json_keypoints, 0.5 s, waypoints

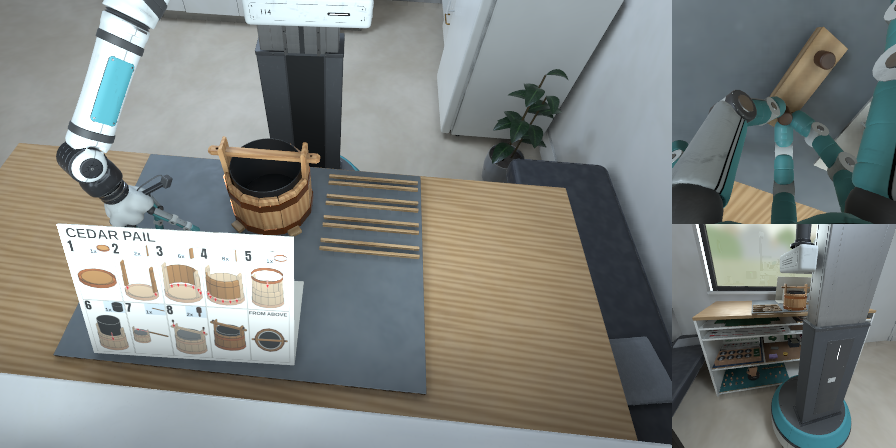R 654 -291 879, 1 21 -98, 93 -36 -6, 9, tips 0 -12 146, 105 -34 136, 8 11 146, -8 10 146, -103 -34 137. Base. Camera 1164 150 1704, -56 -1 -83, -3 100 2
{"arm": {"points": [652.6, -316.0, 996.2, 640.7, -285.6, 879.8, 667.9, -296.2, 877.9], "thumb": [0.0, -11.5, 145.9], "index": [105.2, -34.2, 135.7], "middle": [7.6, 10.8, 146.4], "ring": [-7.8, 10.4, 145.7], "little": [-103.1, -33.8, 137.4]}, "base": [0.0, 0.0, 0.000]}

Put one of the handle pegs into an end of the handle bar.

{"arm": {"points": [652.1, -315.9, 1064.5, 644.5, -287.2, 947.8, 663.1, -294.4, 946.5], "thumb": [0.0, 0.5, 138.6], "index": [94.2, -30.3, 143.1], "middle": [0.8, 1.2, 139.8], "ring": [-1.2, 1.8, 139.4], "little": [-94.4, -30.6, 143.0]}}
